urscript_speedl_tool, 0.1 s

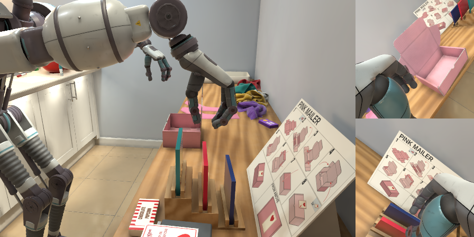R 70 213 642, -11 99 1, 99 11 -6, 27, tips 21 35 153, 30 81 155, 5 82 154. L -109 239 1383, 7 100 -5, -83 8 56, 71, tips 21 -12 153, 30 -103 155, 6 -103 154. Base. Camera 476, 0 32 95, 100 1 0

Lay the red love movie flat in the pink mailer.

speedl(in_tool([-0.025, 0.015, 0.185, 0.00, 0.00, 0.00]), a=5) # right
rq_move(198) # right
set_thumb([0.000, 0.000, 0.000]) # right
set_index([0.000, 0.000, 0.000]) # right
set_middle([0.000, 0.000, 0.000]) # right
speedl(in_tool([0.000, 0.000, 0.000, 0.00, 0.00, 0.00]), a=5) # left
rq_move(104) # left
set_thumb([0.000, 0.000, 0.000]) # left
set_index([0.000, 0.000, 0.000]) # left
set_middle([0.000, 0.000, 0.000]) # left
set_base([0.000, 0.000, 0.00])
